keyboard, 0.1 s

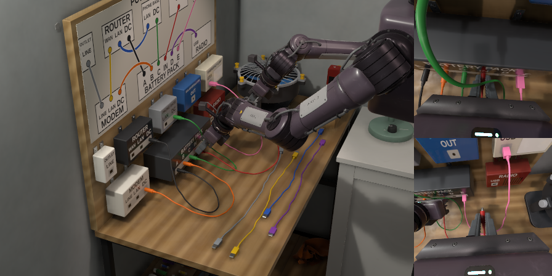R 129 911 1785, -51 82 24, 42 0 91, 10. L -31 1021 1676, -53 81 24, 42 1 91, 10. Base. Camera 1085, 0 50 86, 100 1 0

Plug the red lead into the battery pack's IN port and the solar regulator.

R> x10 L> d1 r1 z11
